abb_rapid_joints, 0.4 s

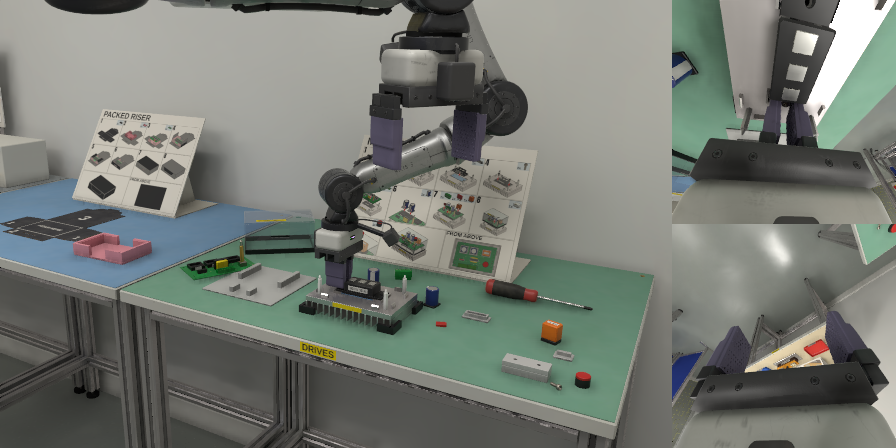R joints 69 23 -84 94 -109 89 -110, 513 -59 1233, 0 0 -100, 0 100 0, 94. L joints 18 29 -113 103 5 -69 -42, 50 111 903, 2 -2 -100, 50 -86 2, 11. Torso joints 690. Base. Camera 1050 -487 1349, -83 49 -28, 50 86 1
T_ROB_R: MoveAbsJ [69.0,23.3,-84.1,94.0,-109.3,88.7,-110.2], vmax, fine, tool0;
T_ROB_R: g_MoveTo 94.0;
T_ROB_L: MoveAbsJ [18.0,29.4,-113.0,102.6,5.0,-68.6,-41.5], vmax, fine, tool0;
T_ROB_L: g_MoveTo 11.2;
Set_torso [690.3];
Set_base [0.0,0.0,0.0];

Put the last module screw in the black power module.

T_ROB_L: MoveAbsJ [18.2,29.8,-113.0,104.1,5.1,-69.6,-41.5], vmax, fine, tool0;
T_ROB_L: g_MoveTo 22.8;
